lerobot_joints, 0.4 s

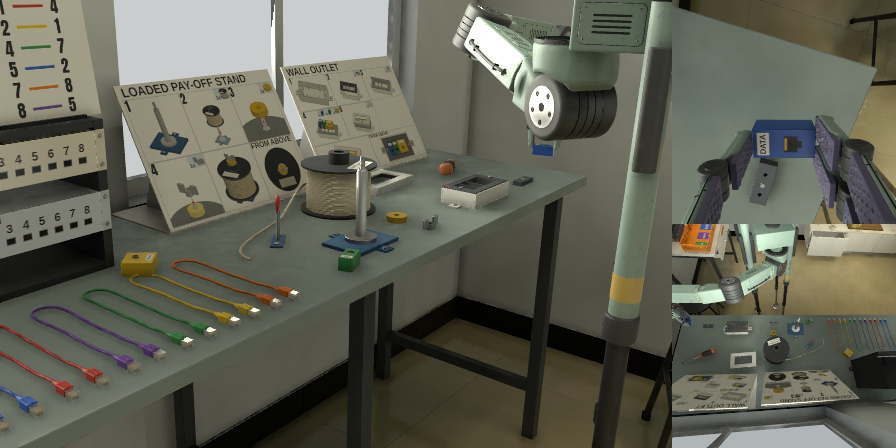R joints 47 107 105 68 69 83 -21, 342 -623 90, 0 0 -100, -100 1 0, 49. Torso joints 616. Base. Camera 94 1282 464, 37 -88 -31, -92 -39 1
{"j1.pos": 46.6, "j2.pos": 106.6, "j3.pos": 105.0, "j4.pos": 68.3, "j5.pos": 69.2, "j6.pos": 82.8, "j7.pos": -20.9, "grip.pos": 41, "t1.pos": 616.0, "forward.pos": 0.0, "left.pos": 0.0, "turn_left.pos": 0.0}

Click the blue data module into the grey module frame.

{"j1.pos": 32.6, "j2.pos": 110.5, "j3.pos": 98.1, "j4.pos": 85.5, "j5.pos": 68.9, "j6.pos": 84.0, "j7.pos": -20.5, "grip.pos": 31, "t1.pos": 618.8, "forward.pos": -0.2, "left.pos": 0.2, "turn_left.pos": 0.0}
